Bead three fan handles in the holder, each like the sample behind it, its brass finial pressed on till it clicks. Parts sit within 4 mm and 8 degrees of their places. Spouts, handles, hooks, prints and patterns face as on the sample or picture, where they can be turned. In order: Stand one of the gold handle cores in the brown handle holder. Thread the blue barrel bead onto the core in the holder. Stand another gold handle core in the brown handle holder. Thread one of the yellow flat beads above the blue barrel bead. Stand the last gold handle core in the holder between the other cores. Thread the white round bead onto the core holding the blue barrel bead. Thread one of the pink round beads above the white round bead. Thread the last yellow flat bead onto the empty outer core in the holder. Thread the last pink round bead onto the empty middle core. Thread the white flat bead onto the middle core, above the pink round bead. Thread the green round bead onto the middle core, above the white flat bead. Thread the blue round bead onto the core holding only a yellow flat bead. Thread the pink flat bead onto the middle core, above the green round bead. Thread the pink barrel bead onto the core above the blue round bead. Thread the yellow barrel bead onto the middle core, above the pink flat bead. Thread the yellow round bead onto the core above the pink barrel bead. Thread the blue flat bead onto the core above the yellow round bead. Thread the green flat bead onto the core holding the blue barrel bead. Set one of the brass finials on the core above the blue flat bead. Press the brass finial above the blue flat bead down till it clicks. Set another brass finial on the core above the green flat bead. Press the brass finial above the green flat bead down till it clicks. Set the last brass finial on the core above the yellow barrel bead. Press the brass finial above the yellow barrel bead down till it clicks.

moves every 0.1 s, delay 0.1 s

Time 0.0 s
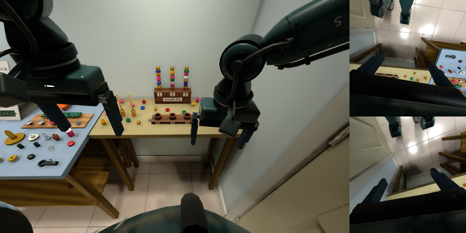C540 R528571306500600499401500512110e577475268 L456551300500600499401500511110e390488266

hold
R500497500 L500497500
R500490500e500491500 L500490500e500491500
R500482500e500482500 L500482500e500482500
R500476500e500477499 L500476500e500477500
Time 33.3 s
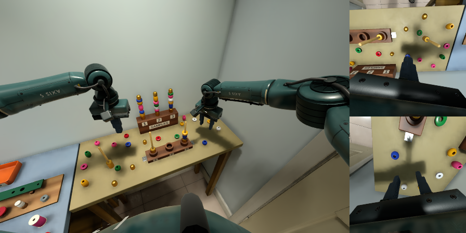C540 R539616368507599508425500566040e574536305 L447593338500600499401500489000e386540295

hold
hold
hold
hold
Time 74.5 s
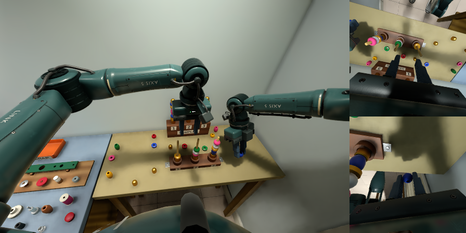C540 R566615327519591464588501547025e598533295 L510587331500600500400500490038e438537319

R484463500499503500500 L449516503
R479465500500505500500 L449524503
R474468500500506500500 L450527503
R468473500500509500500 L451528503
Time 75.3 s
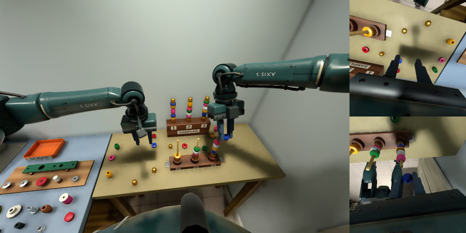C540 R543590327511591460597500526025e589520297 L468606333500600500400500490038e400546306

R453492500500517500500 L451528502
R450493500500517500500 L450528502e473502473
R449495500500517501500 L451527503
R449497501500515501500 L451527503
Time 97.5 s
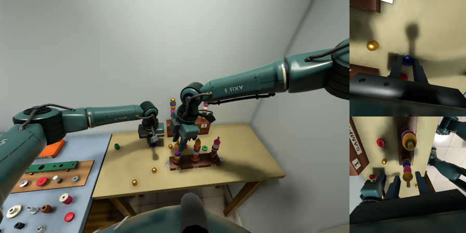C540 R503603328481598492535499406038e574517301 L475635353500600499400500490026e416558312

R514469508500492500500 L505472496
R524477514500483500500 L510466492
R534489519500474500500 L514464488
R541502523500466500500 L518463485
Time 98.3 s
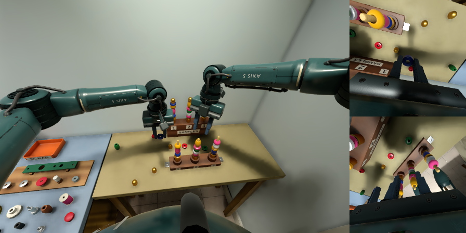C540 R528598342490598480588500452038e584523300 L486606343500600500400500490026e416547314

R522548512501485500500 L527465477
R514550508501491500500 L528465476
R508550506 L527466476
R504540503500498499500 L522473481e517483504
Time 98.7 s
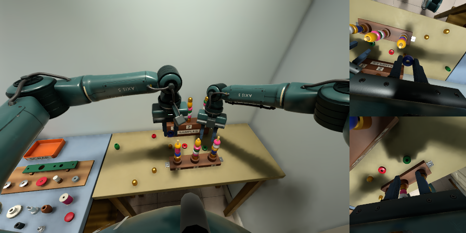C540 R536618347493598479596500470038e583536302 L498591333499600500400499490026e423541317

R501528501 L515482487
R500513500501500500500 L507491494
R500504500 L502497498
hold
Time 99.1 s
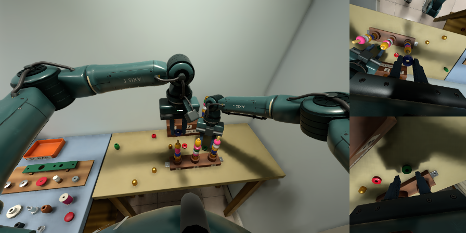C540 R537628347494598479596500471038e580543303 L503584328499600500400499490026e429535318

hold
R500504500500500500503 L500510500
R500508500 L501520500
R499510500 L500522500
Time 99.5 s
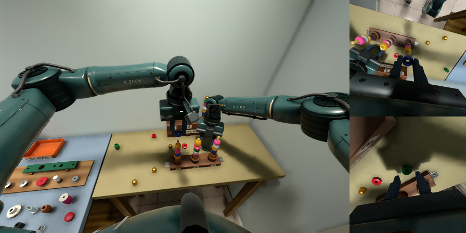C540 R537629347494598480596500471041e580544303 L503587328499600500400499490026e429536318

R500509501 L500518500
R500508500 L500514500
R500507500 L500512500
R500505500 L500511501
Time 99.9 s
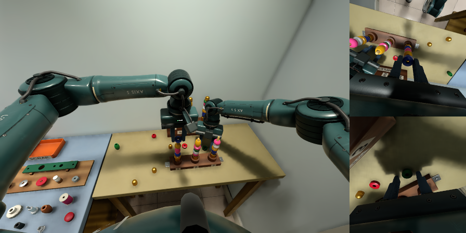C540 R537633347494598479596500471041e579546303 L503594328499600500400499490026e429540318

R500504500 L500511500
R500503500 L500509500
R500502500 L500507500
R500501500 L500504500
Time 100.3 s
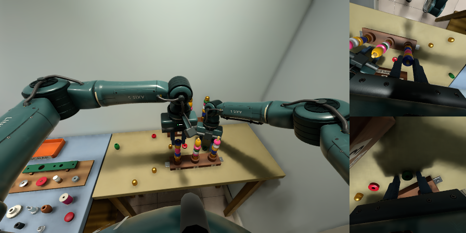C540 R537635347494598480596500471041e578547303 L503598328500600500400499490026e429542318

hold
hold
R500500500500500500481 L500500500500500500514
hold
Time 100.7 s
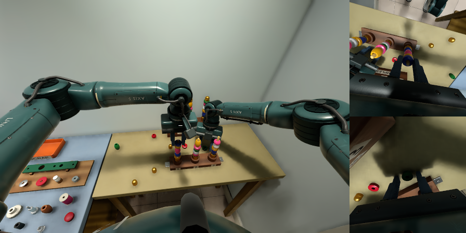C540 R537635347494598480596500471041e578548303 L503599328499600500400499490027e429543318

hold
hold
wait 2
R500496500500500500495 L500495500
R500487500 L499487500
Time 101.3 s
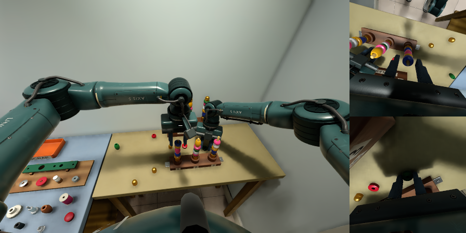C540 R537635347494598480596500471027e578548303 L503599328499600500400499490040e429543318

R500474499 L496480498
R500461499500499500500e508472499 L490477495
R501453497 L482484491
R501449496500497500500 L473498487
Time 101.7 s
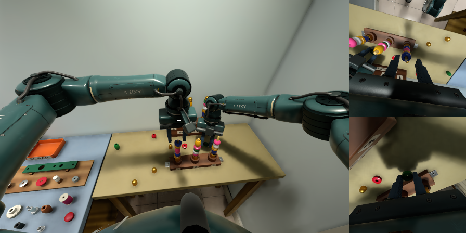C540 R537625347494598480596500472026e581541303 L501592327500600500400500490040e427539318

R502449493499495500500 L467513483
R503448490499491500500 L463524482
R504455486499488500500 L462530481
R505464485500485500500 L463534481
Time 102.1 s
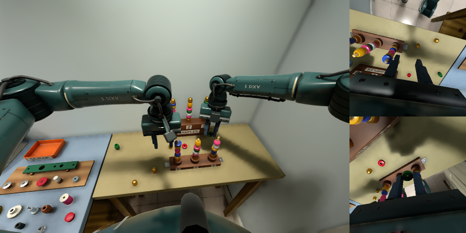C540 R538604344495598479598500479026e586528300 L488596321500600500400500490040e413542313

R505474484500483500500 L464535482500500500493
R506480484499482500500 L464536482
R505484485499483500500 L466536483
R505486485500484500500 L467537484
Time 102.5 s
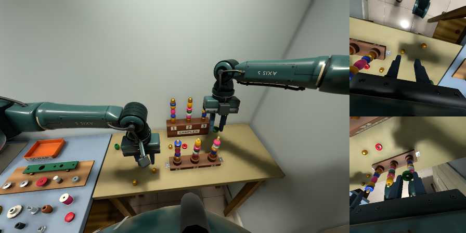C540 R540591338500598479600500503026e591521297 L473611313500600500400500490033e398548304

R504491486500487500500 L473533487
R503498489500491500500 L482525491
R502502494 L491516495
R501501498500498500500 L496507498
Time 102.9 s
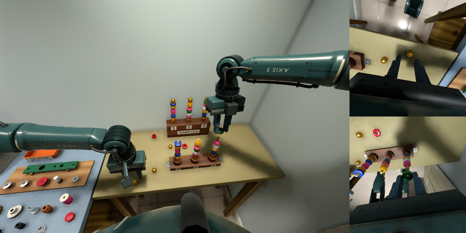C540 R541588332504598479598501522026e594519294 L462624308500600500400500490033e389553296

hold
R500500500
hold
hold
R500507500 L500506500
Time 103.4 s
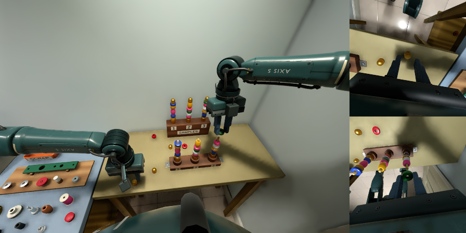C540 R542588331505598479597501524026e594519294 L460626307500600500400500490033e388554295

R500513500 L500511500
R500514500 L500514500
R500512500 L500513501
R500510500 L500511500
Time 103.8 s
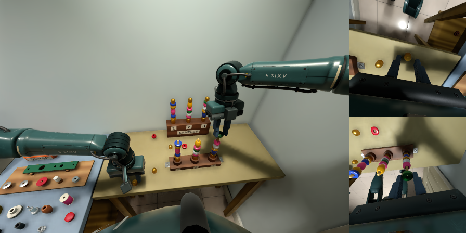C540 R542592331504598479597501523026e594521295 L460630307500600500401500490033e389555295

R500510500 L500510500
R500510500e498501501 L500508500
R500511500 L500506500
R500509500 L500504500
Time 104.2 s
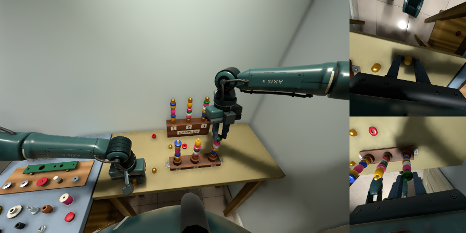C540 R542596331505598479597500523026e594522295 L460634307500600500400500490033e390557295

R500508500500500500514 L500503500500500500467
hold
R500501500
hold
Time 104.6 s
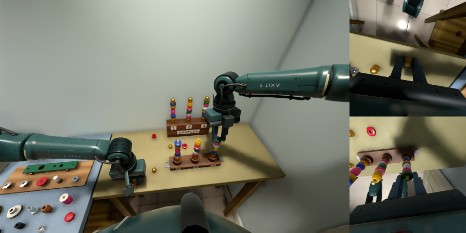C540 R542599331505598479597501523026e594523296 L460635307500600500401500490020e390558295

hold
R500500500
hold
hold
